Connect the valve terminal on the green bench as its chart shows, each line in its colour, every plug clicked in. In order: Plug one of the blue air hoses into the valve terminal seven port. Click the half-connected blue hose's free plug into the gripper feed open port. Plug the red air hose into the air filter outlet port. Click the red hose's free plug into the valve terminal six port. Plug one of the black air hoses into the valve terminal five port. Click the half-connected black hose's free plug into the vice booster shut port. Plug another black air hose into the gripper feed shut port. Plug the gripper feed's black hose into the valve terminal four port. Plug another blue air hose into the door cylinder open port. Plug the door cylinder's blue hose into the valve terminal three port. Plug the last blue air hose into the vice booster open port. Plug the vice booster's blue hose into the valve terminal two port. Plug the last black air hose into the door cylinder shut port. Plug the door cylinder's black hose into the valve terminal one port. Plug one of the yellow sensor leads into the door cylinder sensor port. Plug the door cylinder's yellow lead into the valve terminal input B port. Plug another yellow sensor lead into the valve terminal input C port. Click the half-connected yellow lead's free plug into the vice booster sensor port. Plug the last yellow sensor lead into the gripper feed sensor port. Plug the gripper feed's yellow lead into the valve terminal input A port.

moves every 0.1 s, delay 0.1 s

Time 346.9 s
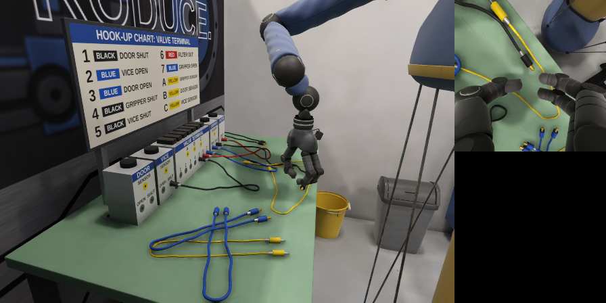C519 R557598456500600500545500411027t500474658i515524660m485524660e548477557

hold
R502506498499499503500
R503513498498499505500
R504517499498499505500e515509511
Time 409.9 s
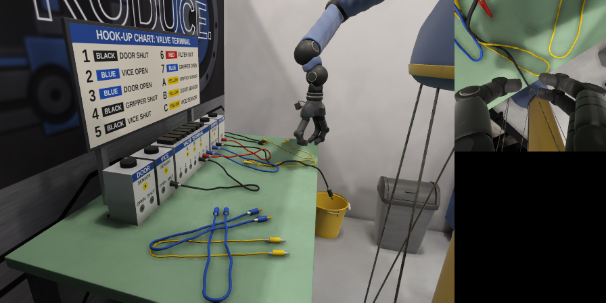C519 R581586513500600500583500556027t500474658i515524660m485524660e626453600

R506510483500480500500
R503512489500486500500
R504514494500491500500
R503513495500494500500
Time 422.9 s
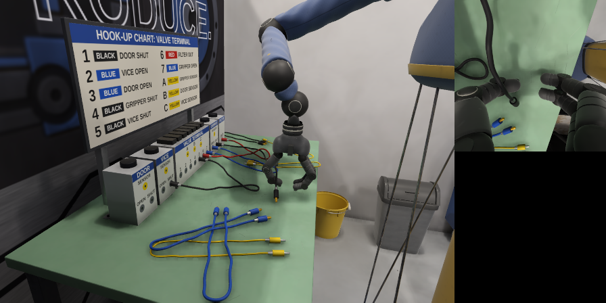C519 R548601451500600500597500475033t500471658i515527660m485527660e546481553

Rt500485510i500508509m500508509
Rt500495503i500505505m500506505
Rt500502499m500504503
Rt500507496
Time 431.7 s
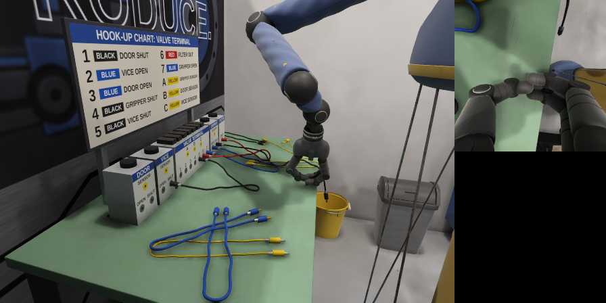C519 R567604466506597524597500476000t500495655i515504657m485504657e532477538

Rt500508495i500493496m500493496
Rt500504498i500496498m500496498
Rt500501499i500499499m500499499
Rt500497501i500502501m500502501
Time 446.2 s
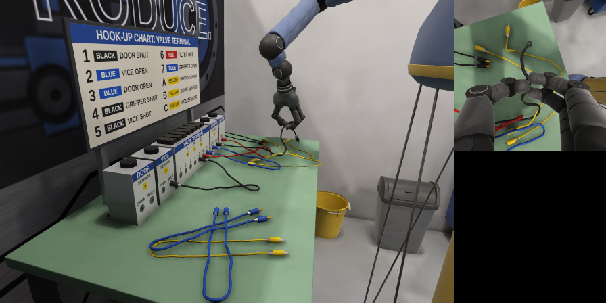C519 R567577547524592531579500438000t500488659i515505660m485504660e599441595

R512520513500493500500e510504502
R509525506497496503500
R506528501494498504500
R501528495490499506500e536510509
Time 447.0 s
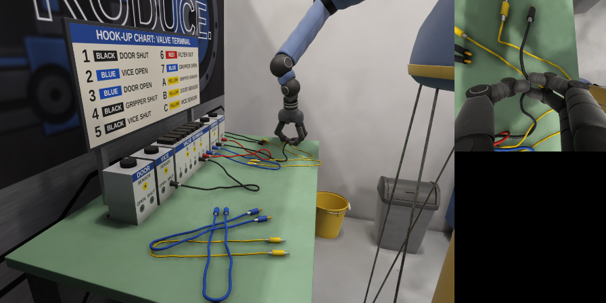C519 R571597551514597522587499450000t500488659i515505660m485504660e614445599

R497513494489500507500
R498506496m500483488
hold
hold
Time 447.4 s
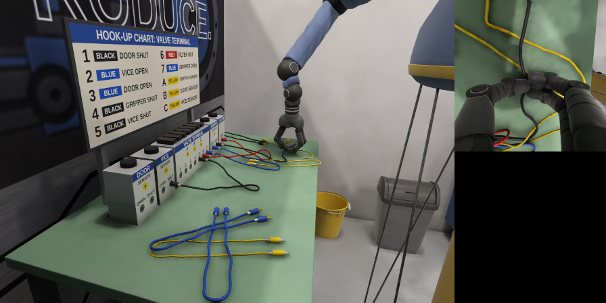C519 R570605548504600506587500450000t500488659i515505660m485504660e623444600

R500498498499500501500
hold
hold
R501500499498500502500t500521485i500483489m500484489
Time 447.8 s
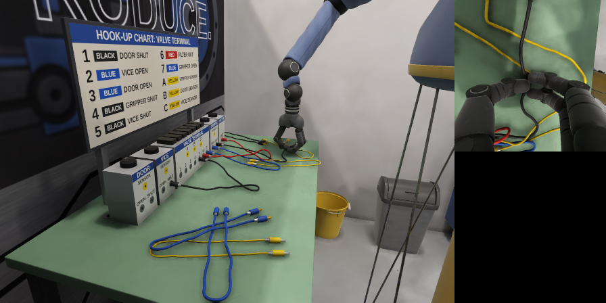C519 R569605548503600505587500450000t500488659i515505660m485504660e624444600

R501501500496500503500t500509493i500495496m500496496
R502501500496500502500t500488502i500517504m500518503
R502499499t500474504i500530505m500529504
Rt500470505i500533505m500530505
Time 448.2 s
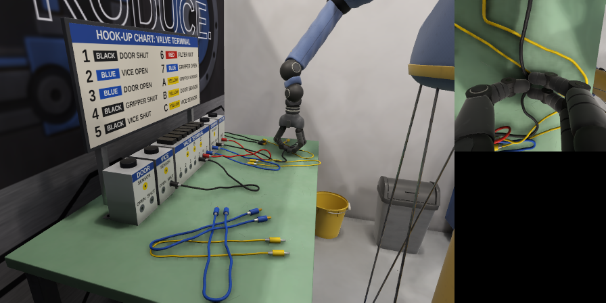C519 R569606548500600500587500450000t500488658i515507660m485506660e628443601

Rt500480503i500521502m500523502
Rt500493501i500509501m500511501
Ri500502500m500504500
Rt500501500
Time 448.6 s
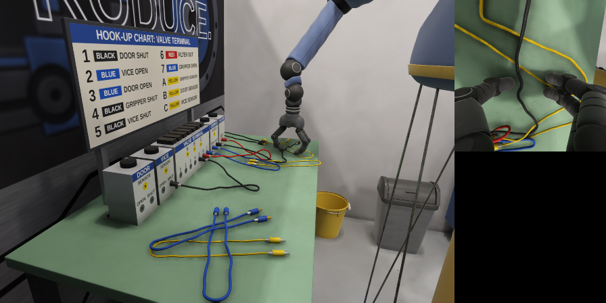C519 R569605548500600500587500450054t500460663i515537665m485536664e628443601

Rt500501500
hold
hold
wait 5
R498488501t500505495i500495495m500495495
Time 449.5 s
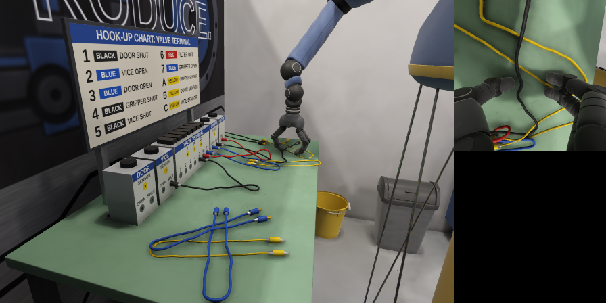C519 R569606548500600500587500450054t500461663i515538665m485538665e628443601

R497477503
R499468505500503500500i500495496m500495496
R501467506500507500500i500496499m500496499
R504472510500518500500
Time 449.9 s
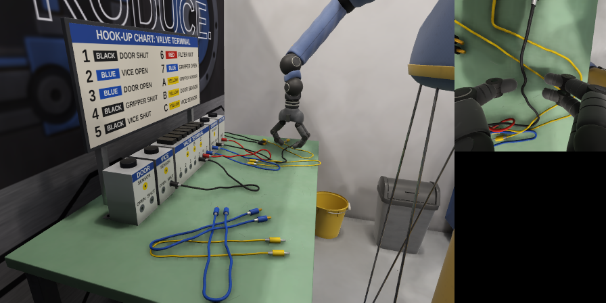C519 R568598549500600500586500449045t500466659i515533660m485533660e635441601

R507482511500530500500t500501500
R508490514500540500500t500502500
R510495515500545500500
R510498515500547500500t500502500
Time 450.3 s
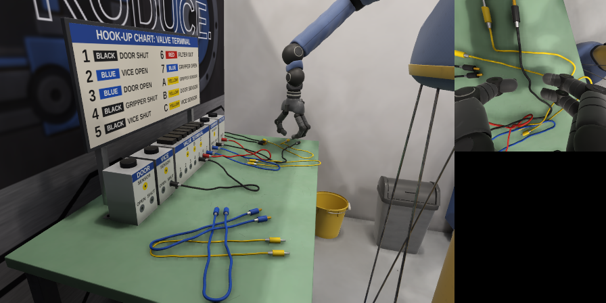C519 R571590554500600500559500420041t500467658i515530660m485530660e645439602

R511499514500548500500
R510499513500548500500
R510498513501548501500
R510499512501548501500e515499499
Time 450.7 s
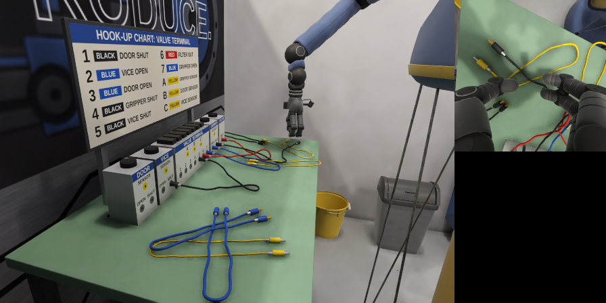C519 R574590560500600500502500400039t500468658i515530660m485530660e651437601

R510499512500548500500e514501499
R509499513500549500500e514502499
R509499513500548501500
R509499512500548501500
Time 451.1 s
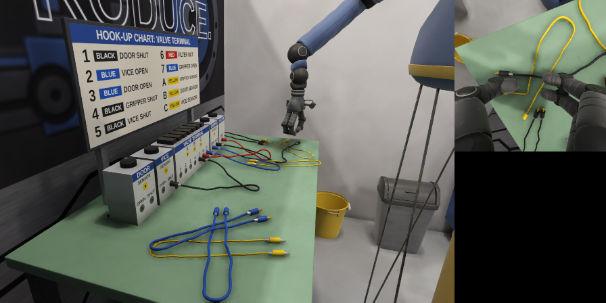C519 R578590566500600500430500429039t500468658i515530660m485530660e657437601

R511499513500548501500
R511499514500548501500e517500498
R511499515500548501500e518503497
R511500516500545500500e516504498
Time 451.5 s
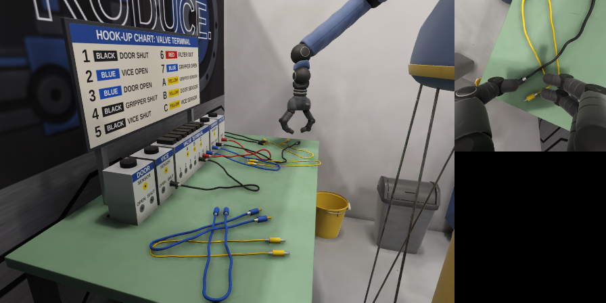C519 R582590572500600500400500492039t500468658i515530660m485530660e664436600

R511502515500541500500
R510507513500530500500
R508511511500518500500
R505514506500508500500
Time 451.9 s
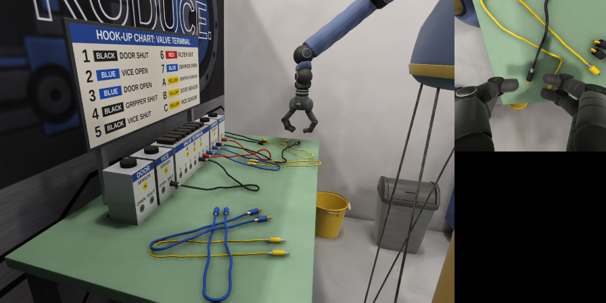C519 R586592579500600500412500548039t500468658i515530660m485530660e669437599

R502514502
R500509499501500501500
hold
hold
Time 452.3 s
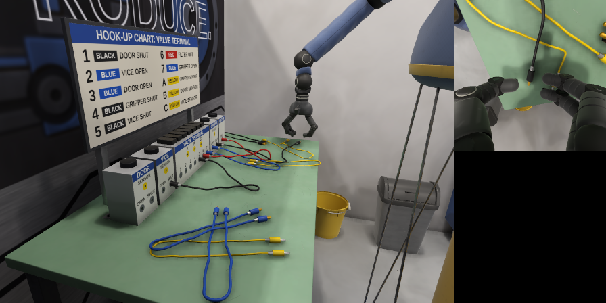C519 R587598581500600500416501555039t500468658i515530660m485530660e666438600

hold
Rt500504500i500496500m500496500
Ri500495500m500495500
Rt500504500
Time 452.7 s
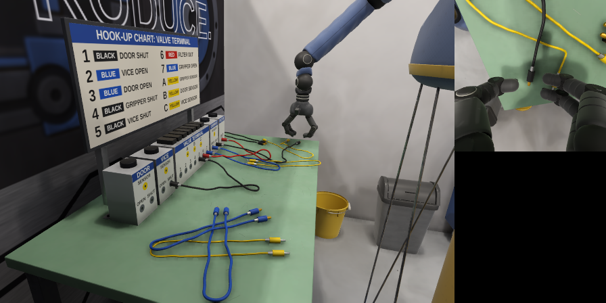C519 R587598581500600500416500554038t500469658i515529660m485529660e666437600

Rt500503500i500497500m500497500
Rt500501500
Rt500507497i500494498m500494498
Rt500500499i500499500m500499500
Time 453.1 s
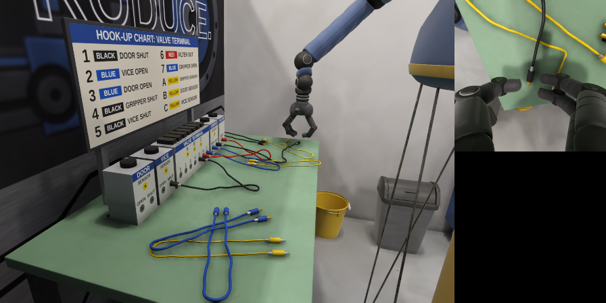C519 R587598581500600500416500554028t500474658i515525660m485524660e666437600

Rt500506498i500494498m500494498
Rt500498502i500502501m500502501
hold
hold
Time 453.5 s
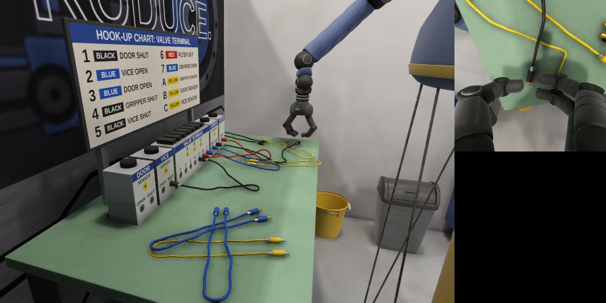C519 R587598581500600500416500554020t500478657i515521659m485520659e666437600

R499505496501499499500m500502501e479496503
R497512493503498498500e465495506
R497518493e465500504
R497519495e470503502
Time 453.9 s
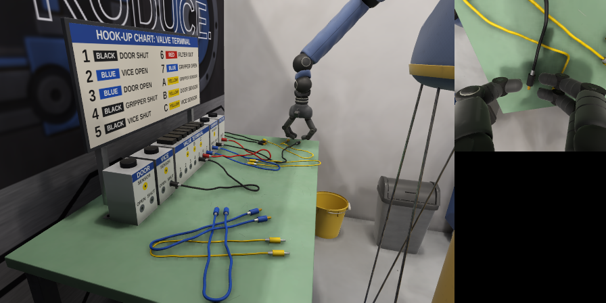C519 R586602579501600503415500553026t500475658i515524660m485524660e659436601

R499515497501500500500e477502502
R501511497e482502501
R501504498
R501500499
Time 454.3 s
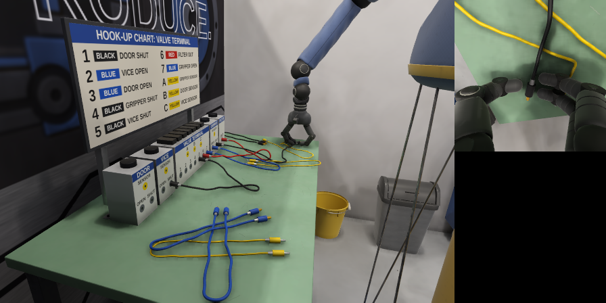C519 R586608578502600503415500553026t500475658i515524659m485524660e650437602

hold
Ri500501501
Rt500505500i500497501m500496500
Ri500496501m500495500
Ri500496501m500495500
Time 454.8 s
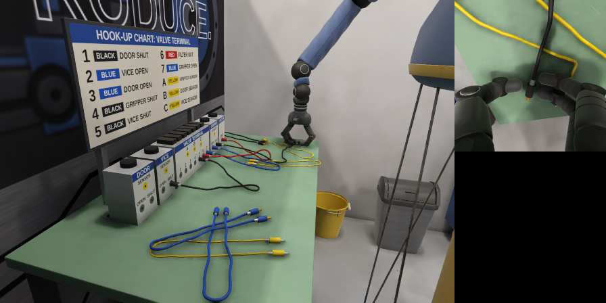C519 R586608578502600503415500553025t500476658i515523659m485523660e649437602

Rt500503500i500495500m500495500
Rt500503500i500495500m500495500
Ri500495500m500495500
Rt500503500i500496501m500495500
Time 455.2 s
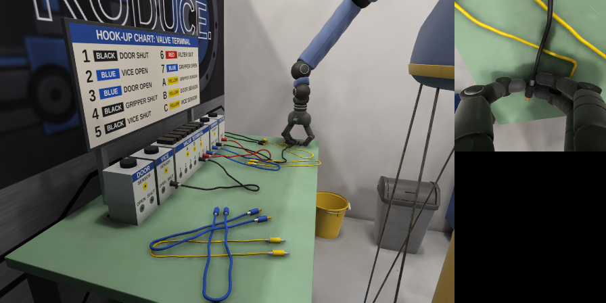C519 R586608578502600503415500553014t500481658i515518659m485517660e649437602

Rt500499500i500496501m500499500
Ri500495501m500501500
Ri500495500
Ri500495500
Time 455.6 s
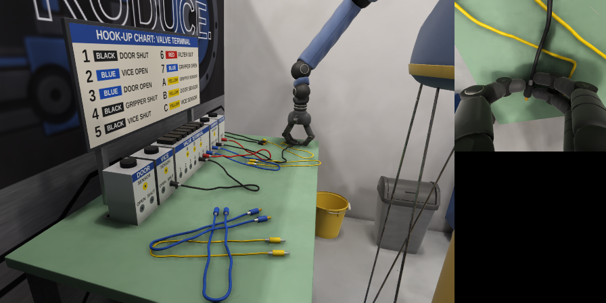C519 R586608578502600503415500553011t500480659i515514660m485515661e649437602

Rt500505498i500497498m500495498
Rt500514493i500491495m500488494
Rt500521487i500486490m500482490
R501498499t500522486i500483490m500482490
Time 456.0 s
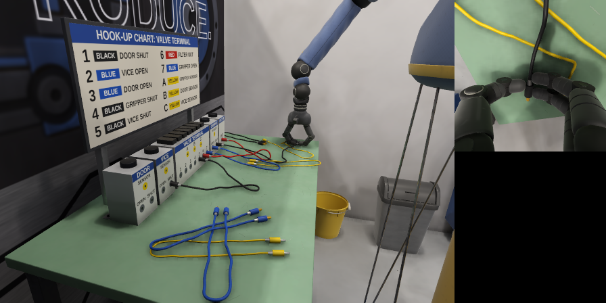C519 R586608578502600503415500553008t500482658i515511660m485514660e649437602

R501494499m500482490
R501489499
R501479499
R502471499
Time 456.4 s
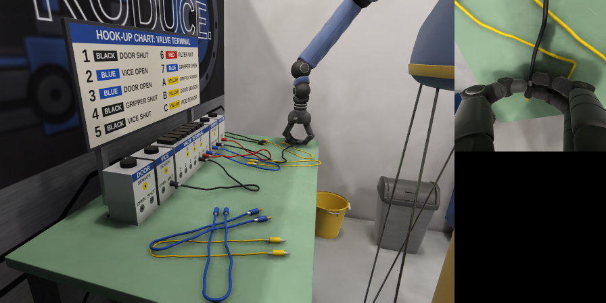C519 R586607578502600503415500553006t500483657i515511659m485514660e651436601

R501468499
R501472498
R501483499
hold
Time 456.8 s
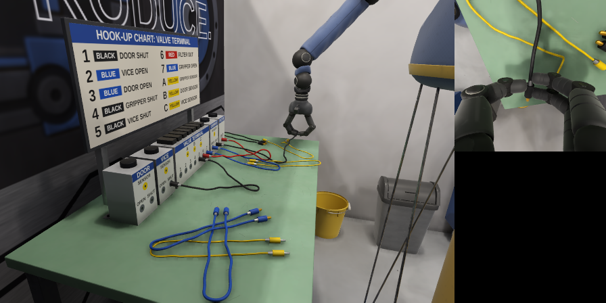C519 R586595578501600504415499553006t500483658i515511659m485514660e660433601

Rt500520488i500484491
R500499499t500516491i500487493m500485493
Rt500515492i500488494m500486494
R500497497m500486493
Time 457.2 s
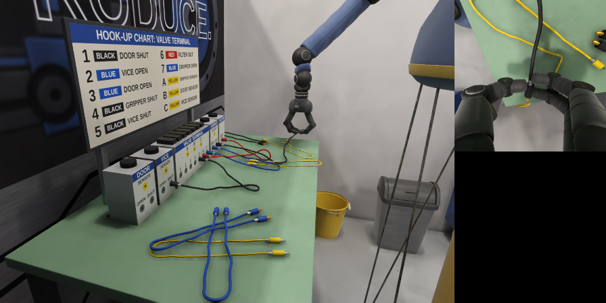C519 R586594578502600503415500553006t500484658i515511659m485514660e661432600

R498490491500498500500
R495482483500495499500e500502500
R491473472499492498500e499504500
R488466464499489498500t500517490i500486493m500485492
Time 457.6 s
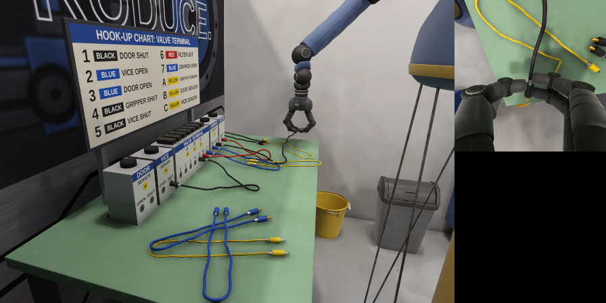C519 R585590575502600503413500550007t500483658i515511660m485514660e661432600

R485462458499486497500t500519488i500485491m500483490
R483462455499484496500t500521487i500483490m500482489
R480464453499482496500t500522486i500482489m500481488
R478466452499480496500
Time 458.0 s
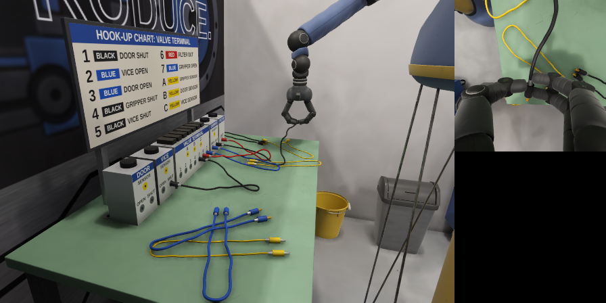C519 R579575559505600503406503533006t500484658i515511660m485514660e656434601

R477469451500479495500t500521486m500481489
R476471451500479495500
R473475450500478495500
R472480450501477495500
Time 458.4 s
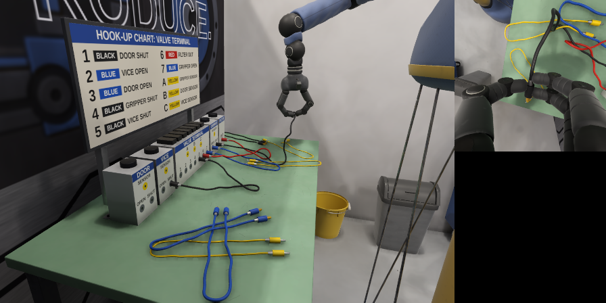C519 R569562540509600504400508504006t500484658i515511660m485514660e637438602

R477487460501482495500
R483493472501487496500
R488496479500490498500e462489491
R488496480500490499500t500518489i500484492m500483491e463485490
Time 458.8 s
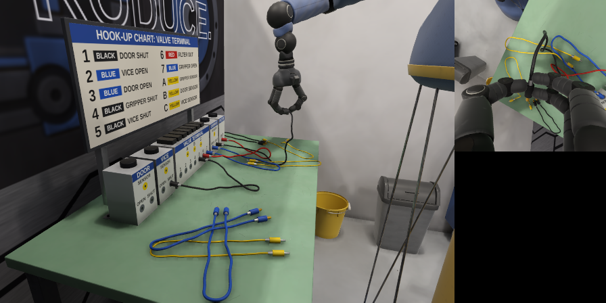C519 R559556525513599508404515478006t500484658i515511660m485514660e611442598

R486496478501490498500t500515491i500487493m500486492e459488488
R480497472501487497500e448491482
R474498465501483497500e439493476
R469500462502481497500e434492469
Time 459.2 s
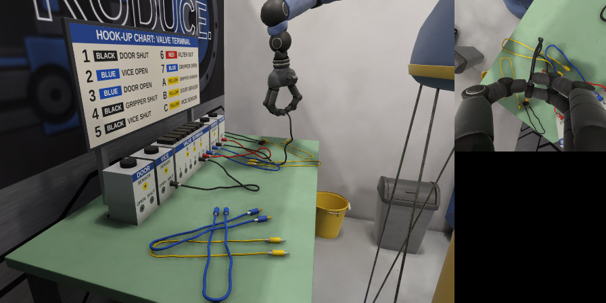C519 R553555516514598511409517463006t500484658i515511660m485514660e591437592

R466503462502480497500e434493463
R465506464502479497500e438495460
R463512471503480498500t500517490i500486492m500485492e444495460
R461519479503480498500t500519488i500484491m500482490e452500462
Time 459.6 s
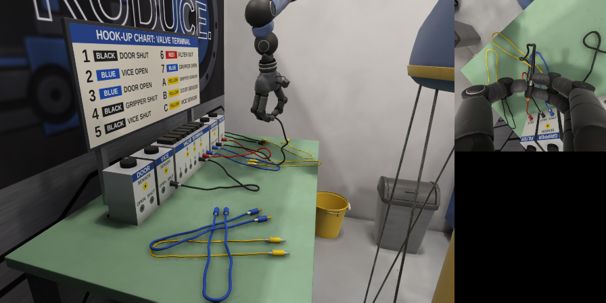C519 R538557501515597518424523439006t500484658i515511660m485514660e562433577

R459524484503481498500t500521486i500482489m500481489e458501464
R458527486502481499500e461496462
R456528487503481500500e464502462
R454528487503482500500e468511464
